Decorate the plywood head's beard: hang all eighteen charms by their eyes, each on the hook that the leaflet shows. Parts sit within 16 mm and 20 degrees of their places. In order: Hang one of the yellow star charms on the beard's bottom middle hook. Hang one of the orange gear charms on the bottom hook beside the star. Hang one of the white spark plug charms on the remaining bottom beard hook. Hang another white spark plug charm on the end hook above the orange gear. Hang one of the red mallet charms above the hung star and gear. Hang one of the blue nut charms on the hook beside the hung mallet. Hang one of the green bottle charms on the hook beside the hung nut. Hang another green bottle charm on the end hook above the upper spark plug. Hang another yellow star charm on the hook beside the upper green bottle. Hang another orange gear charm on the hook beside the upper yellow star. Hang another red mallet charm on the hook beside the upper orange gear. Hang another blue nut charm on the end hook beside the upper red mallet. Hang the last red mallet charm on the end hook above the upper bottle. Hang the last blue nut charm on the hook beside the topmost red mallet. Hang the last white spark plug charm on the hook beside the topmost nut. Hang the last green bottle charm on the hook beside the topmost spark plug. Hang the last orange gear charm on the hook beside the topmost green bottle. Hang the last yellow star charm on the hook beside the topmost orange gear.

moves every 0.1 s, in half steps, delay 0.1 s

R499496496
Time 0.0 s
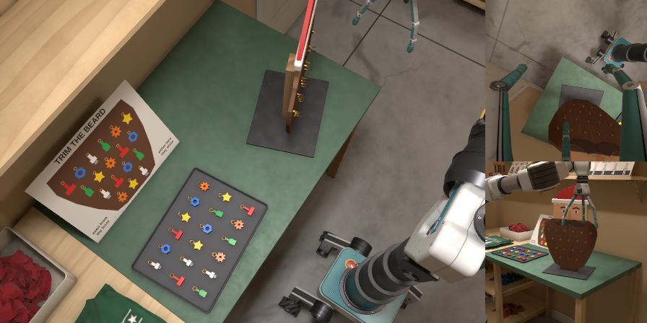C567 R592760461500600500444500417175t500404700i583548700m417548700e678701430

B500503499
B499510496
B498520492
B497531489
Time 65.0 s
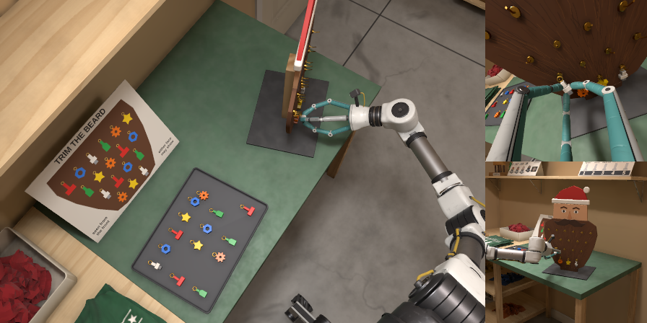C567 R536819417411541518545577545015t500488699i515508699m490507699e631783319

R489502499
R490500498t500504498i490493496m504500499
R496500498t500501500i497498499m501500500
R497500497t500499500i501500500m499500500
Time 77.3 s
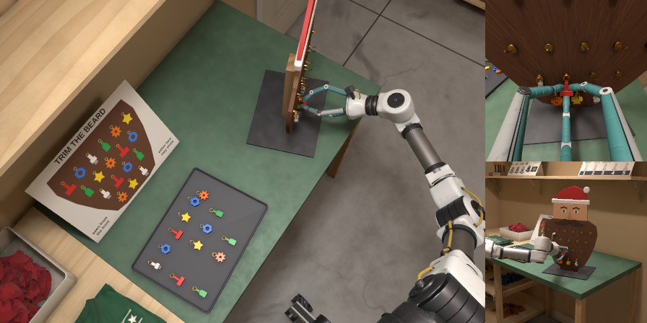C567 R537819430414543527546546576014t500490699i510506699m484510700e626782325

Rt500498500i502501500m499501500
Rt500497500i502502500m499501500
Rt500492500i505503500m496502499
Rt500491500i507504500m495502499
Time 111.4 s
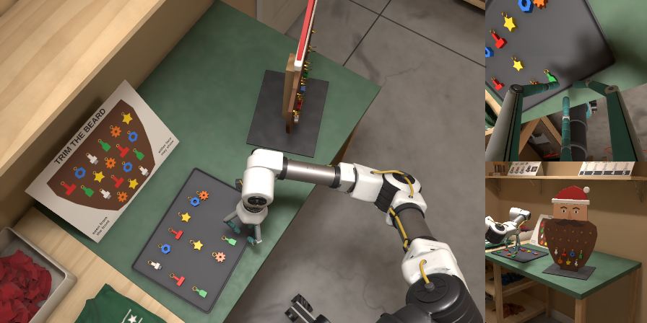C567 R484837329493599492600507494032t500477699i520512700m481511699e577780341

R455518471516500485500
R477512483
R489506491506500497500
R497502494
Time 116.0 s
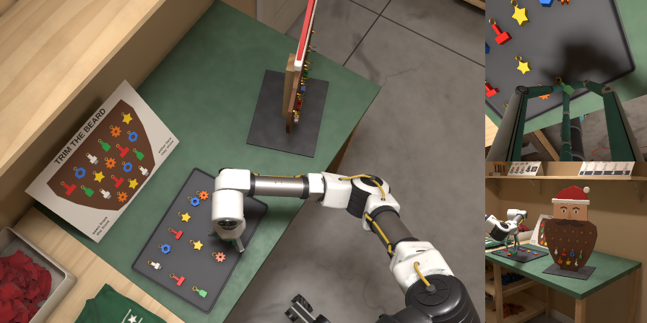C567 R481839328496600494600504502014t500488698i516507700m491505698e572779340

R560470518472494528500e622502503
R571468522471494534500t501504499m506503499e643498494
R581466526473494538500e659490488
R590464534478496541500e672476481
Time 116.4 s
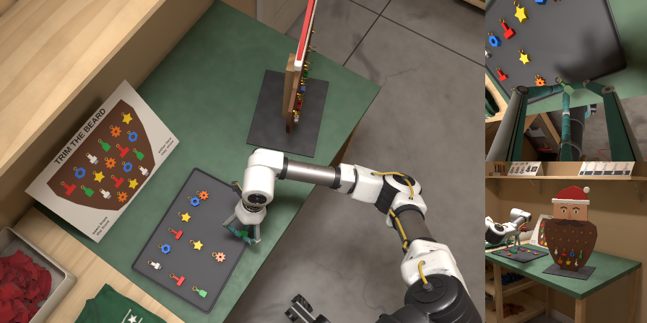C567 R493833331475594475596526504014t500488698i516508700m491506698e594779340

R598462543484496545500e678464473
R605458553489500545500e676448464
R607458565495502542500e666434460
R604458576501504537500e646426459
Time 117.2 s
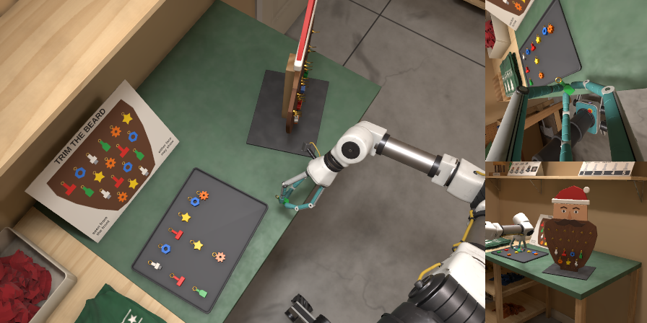C567 R523820356439575475578563501014t500488698i516508700m491506698e643759329

R586472603513506523500
R584474605514508525500
R581474604517508528500
R572474602523510531500
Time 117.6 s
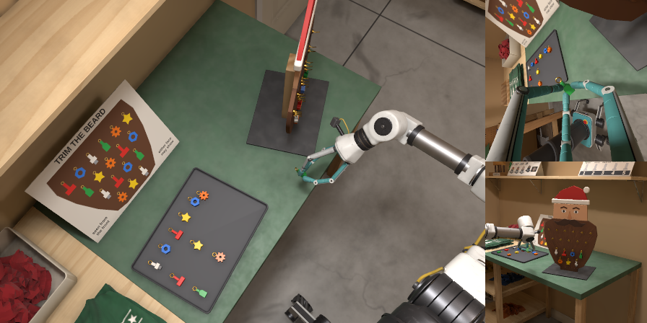C567 R536815375427567483567574503014t500488698i516508700m491506698e650758322

R556470598528510534500
R535468592532512533500t501503499i483490493
R516466586535512530500
R501468578536514527500
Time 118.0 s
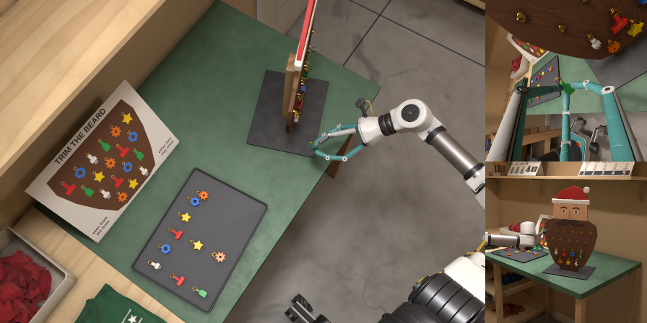C567 R543809393415553498552584513014t500488698i516508700m491505698e649767316

R491468570533514524500
R489472556527512518500
R490476542521510514500
R492484527514506509500
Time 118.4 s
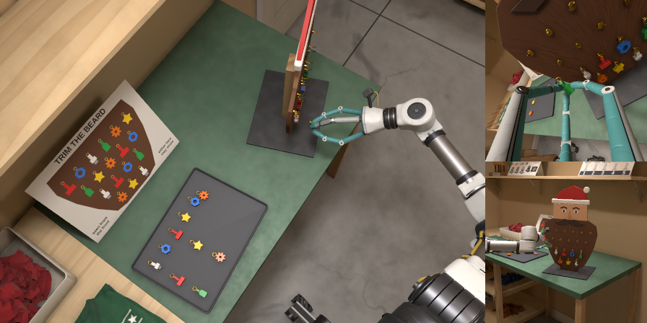C567 R541803406409540513542587525014t500488698i516508700m491505698e644775314

R495490513508504506500
R496492504
hold
hold
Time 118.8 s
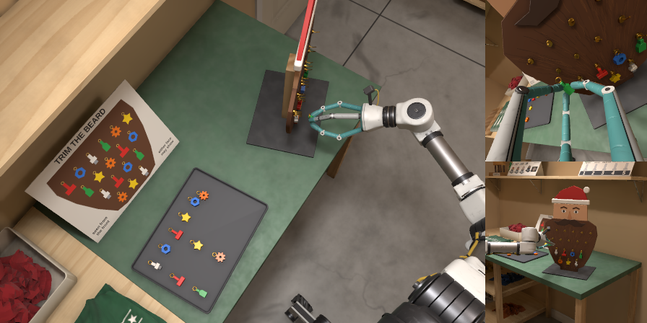C567 R540803408409538515541587527014t500488698i516508700m491505698e643777314

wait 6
R496496498
R492494500
R486494502
R483496505
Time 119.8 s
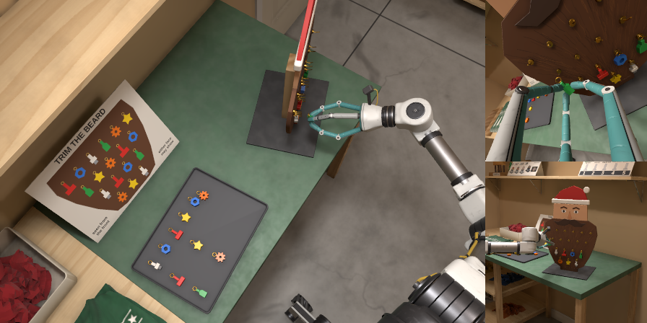C567 R539802408409538515541587527014t500488698i516508700m491505698e642777315

R480500505
R477502505
R477504502
R477504502
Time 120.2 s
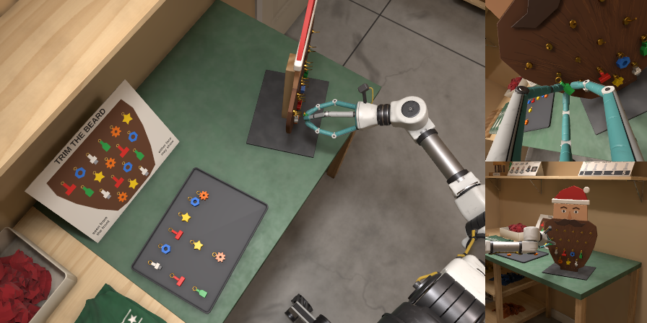C567 R536803409409538515541587527014t500488698i516508700m491505698e640777317

R482504501
R484502501
R489502499
R490500498i487493495m505502498
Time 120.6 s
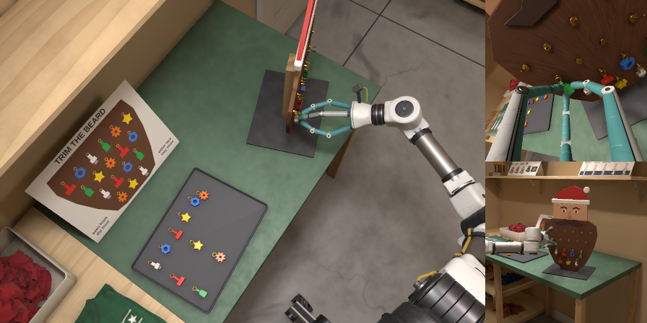C567 R533804410409538515541587527014t500488698i516508700m491505698e638778318

Rt500501500i496498499m502501500
R497498497t500499500i501500500m499500500
R502498496t500498500i501500500m499501500
R505496493t500498500i501500500m498501500
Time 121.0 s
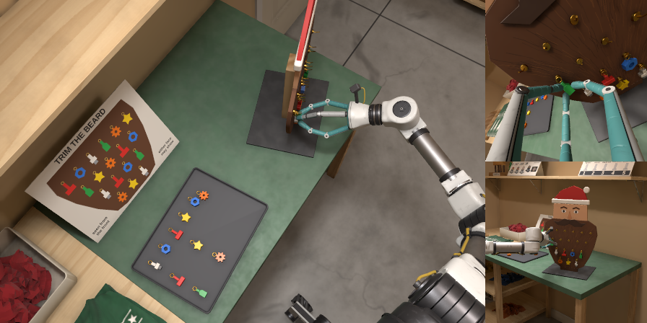C567 R532804410409538515541587527016t500487698i518509700m490505698e638778318

R508494490t500497500i501501499m498502500
R510492491t500494500i504502499m494504500
Rt500493501m493505501
R503494494t500494501i501501500m494504501
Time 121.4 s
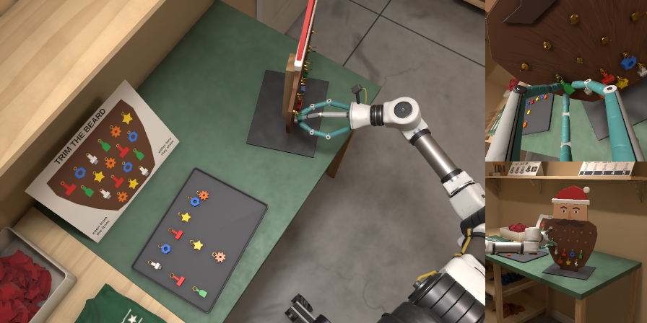C567 R533804409409538516541587527026t500482698i520511700m485508698e639778317

hold
Rm498501500
hold
hold
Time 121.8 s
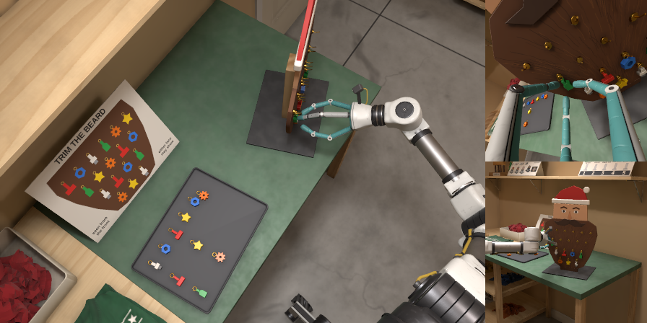C567 R533804409409538516541587527033t500478699i520511700m480512699e639778317

hold
hold
R507494496t500497500i501502500m498501500
R516490494
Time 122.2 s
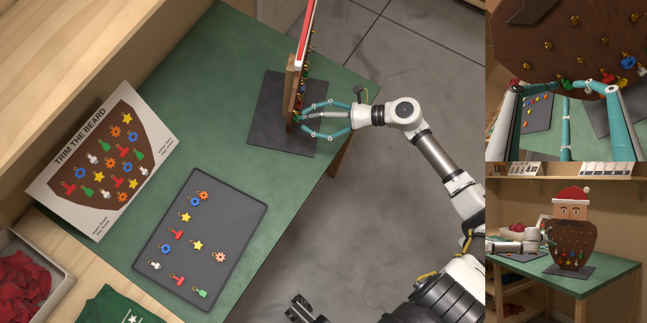C567 R534804409409538515541587527033t500478699i520511700m480512699e639778317

R527486491
R535482487i501500500
R538486479500494497500
R538492465499490496500
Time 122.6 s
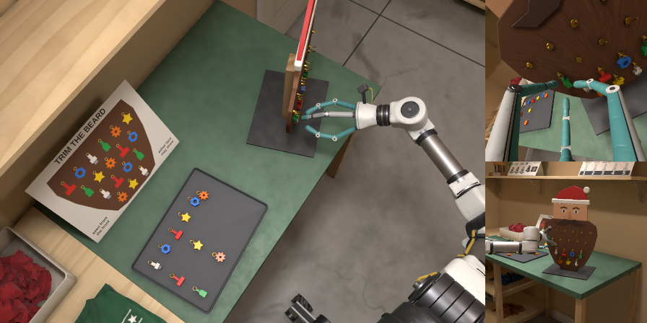C567 R538802408409538516541587527038t500475699i522513700m478513699e643776315

R532504443496482490500
R522516423495474483500
R503528402494468476500
R484540390493466469500
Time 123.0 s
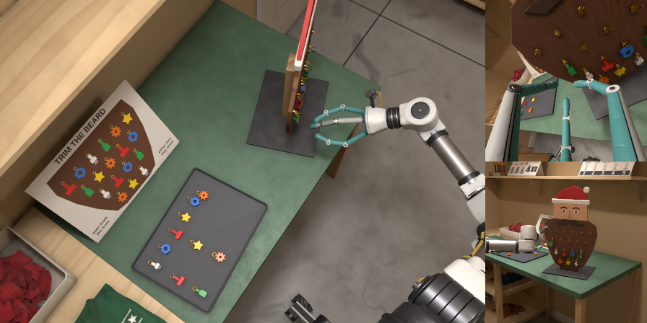C567 R544804398411545505544585530038t500475699i522513700m478513699e648771313

R459546386497468464500
R439546388505470463500
R420542394514474468500
R407538401520476474500
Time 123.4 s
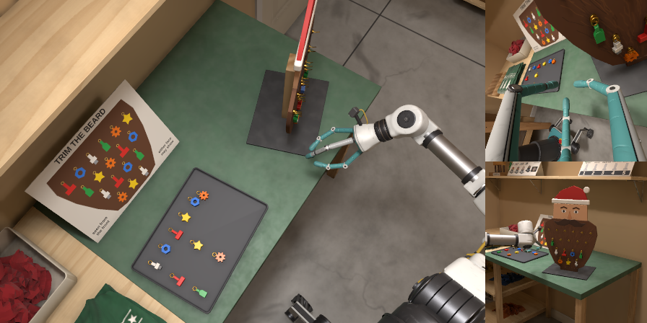C567 R535814376424564488555573541038t500475699i522513700m478513699e650764318

R398532406524480481500
R392526411522482488500e460518531
R388524415517484492500e448538529
R383524419512486492500e431554528
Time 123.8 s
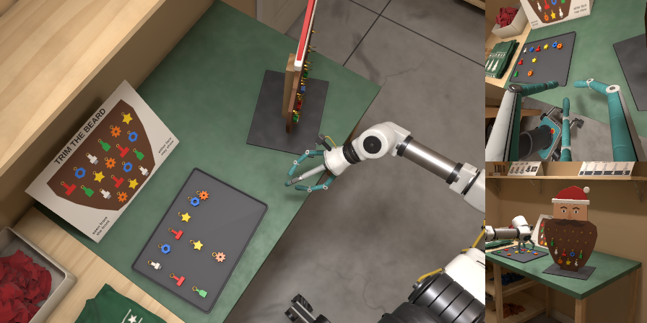C567 R518821361432572489556561556038t500475699i522513700m478513699e644765324

R379526426505490490500e409564531
R376528435501492486500e389570533
R369528449497496481500
R366526463495498477500
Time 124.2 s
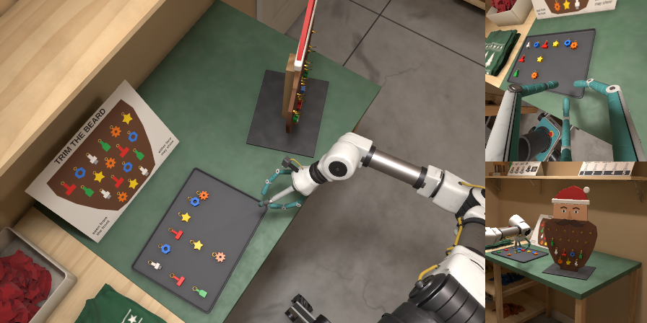C567 R500826350437576487557557560038t500475699i522513700m478513699e626777330

R359524479494502473500
R357522492494506467500
R360518500495510462500
R365514506495512459500
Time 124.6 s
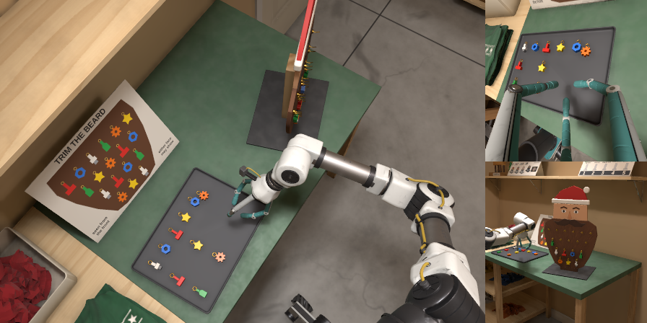C567 R477831347450585484566549557038t500475699i522513700m478513699e593783337

R376512507496514457500
R388512505501514456500
R398514498505514458500
R407516493509514459500e331450481
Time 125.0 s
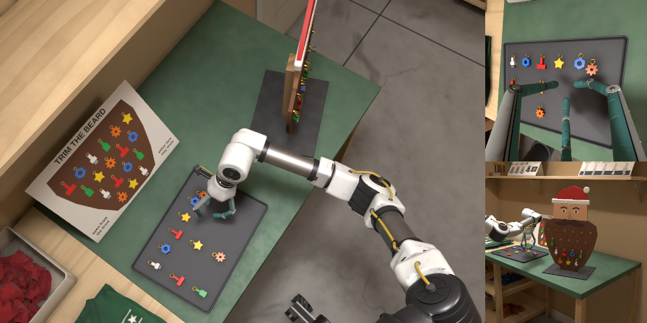C567 R455835348475596486582528549038t500475699i522513700m478513699e559777340

R421518488515512462500
R436516486519510467500
R453512486518508475500
R466508490515506484500
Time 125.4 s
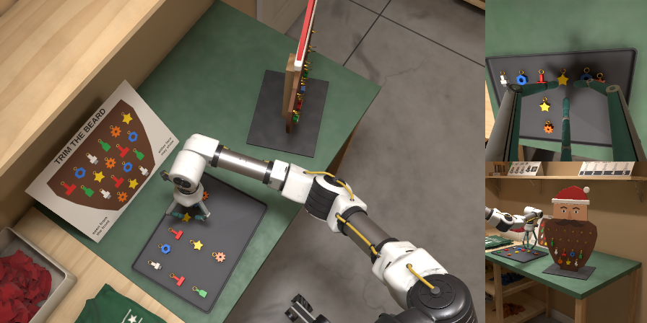C567 R445839347493600494589509546038t500475699i522513700m478513699e536769334

R480506493510504491500
R490502495506502495500
hold
R499498496501500499500
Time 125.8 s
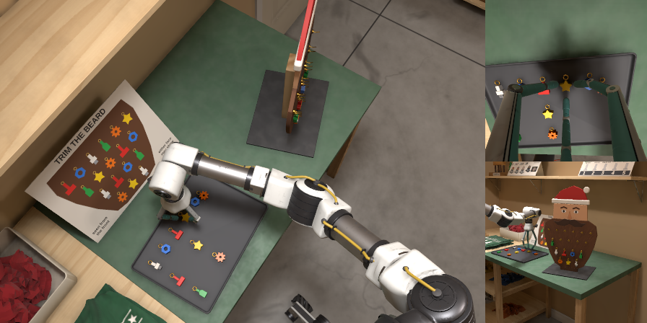C567 R442840347500600499590501544038t500475699i522513700m478513699e531766332

R500498497
hold
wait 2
R500502497
R500510497500498500500
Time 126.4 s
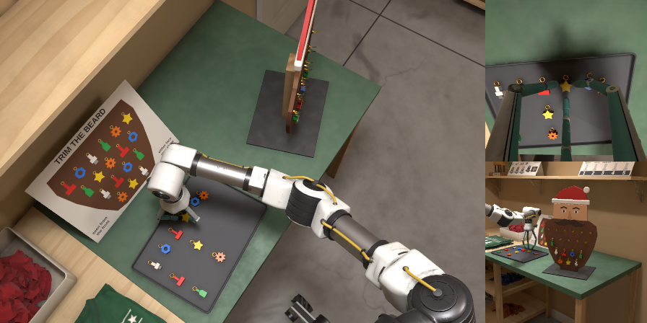C567 R442840347500600500590500544038t500475699i522513700m478513699e530766332

R502520496
R502526496501498501500
R500528497
R500524497t500502500i497499500m502499500
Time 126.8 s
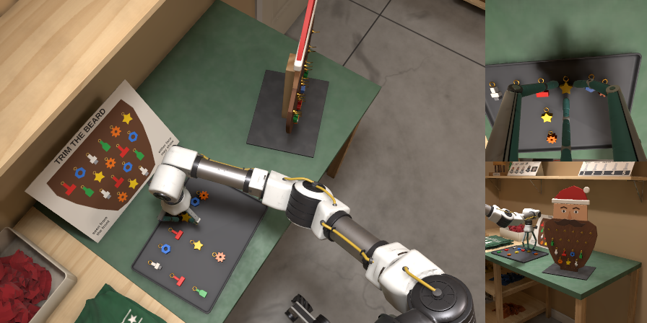C567 R442845347500600500589500545038t500475699i522513700m478513699e530767331

R500518497t500504500i495497500m504498500
R500512497m504498500
Rt500504500i496497500m504498500
Rt500504500i495497500m504498500
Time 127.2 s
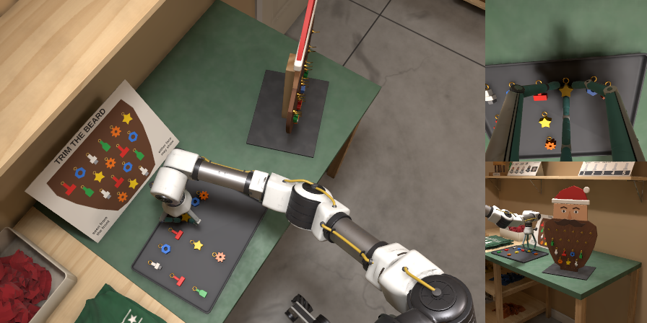C567 R442847347499600500589500545028t500479699i517510700m482511699e530768330

Rt500504500m504497500
Rt500501500i498499499m502499499
Rt500504498i493496497m507495497
Rt500509497i488493495m512492495
Rt500510497i486492495m514492495
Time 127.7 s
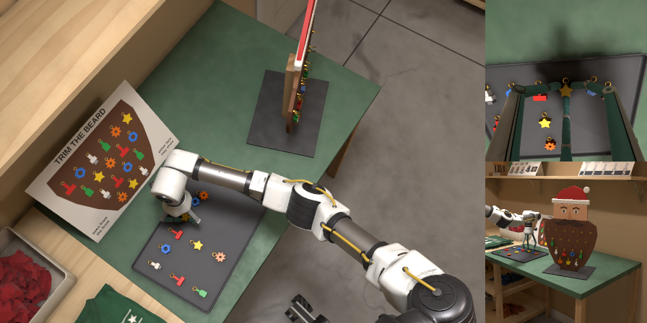C567 R442847347499600500589500545024t500482699i515508699m484510699e530768330

hold
Ri487494496
Rt500505499i491497498m509495498
hold
Rm509494497
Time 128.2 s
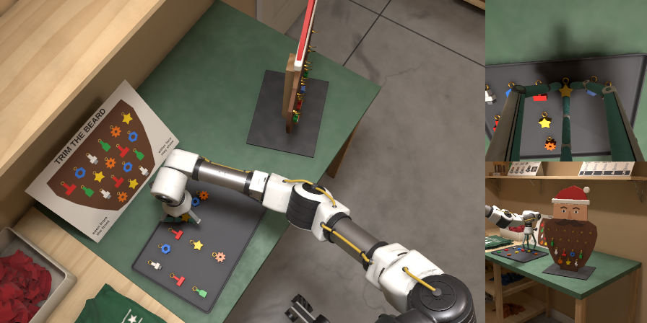C567 R442847347499600500589500545024t500481699i515508699m484510699e530768330

R500496497t500508498i489495496m511493496
R500490497i488495496m512492496
R500482497
R500472497
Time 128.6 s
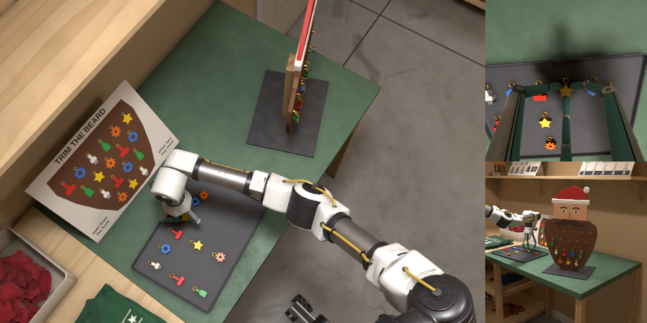C567 R442847347499600500589500545023t500482699i515508699m483509699e530768331

R504466499499498501500
R510460499496498504500
R523460498488496511500
R537462496481492517500
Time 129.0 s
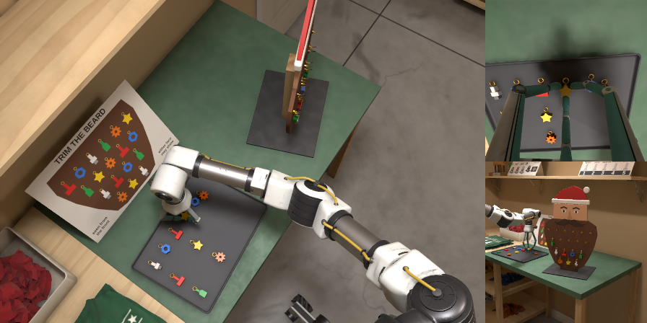C567 R443840347497600497589504546023t500482699i515508699m483509699e534768334

R555468496478488526500t500509497i488495496m514493495e601544527
R570474491479486533500i487494496m514492495
R583478487480484540500
R593480483484482545500
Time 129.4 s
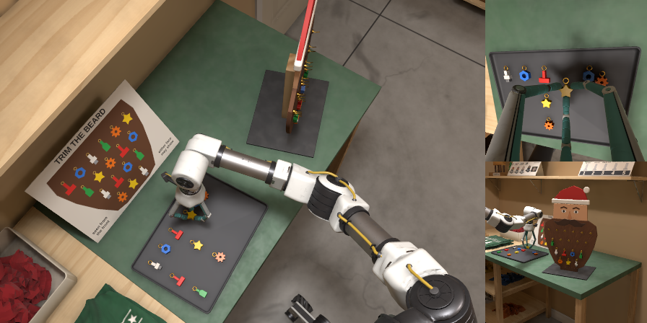C567 R452836345480597484582526551023t500482698i515508699m484510699e555776338

R603482479488484546500
R614482474494484546500
R624480476498486545500e698534468
R631476481501488543500
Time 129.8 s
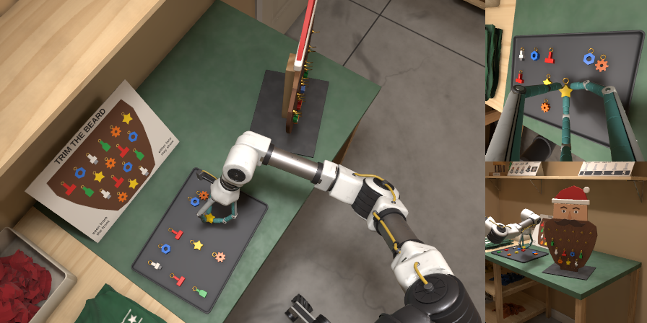C567 R470832342456587477567549556023t500482698i515508699m484510699e587784336

R633472495502492538500
R633468509506494533500
R626466526509496527500
R621466541509498522500i486495496e642448463
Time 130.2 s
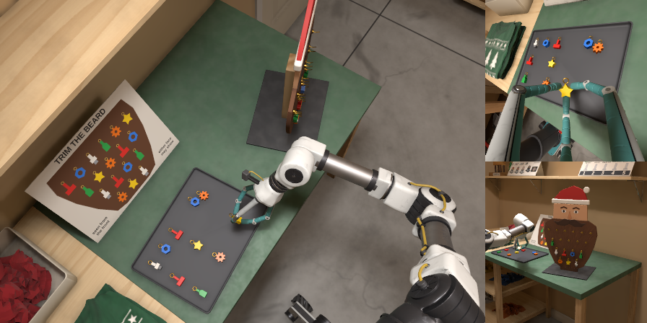C567 R492827343440576477553560560023t500482698i515508699m484510699e619781330

R615468555510500517500e621444466
R610468565511500515500e601444468
R604470573509500510500e585448471
R601470578508502509500
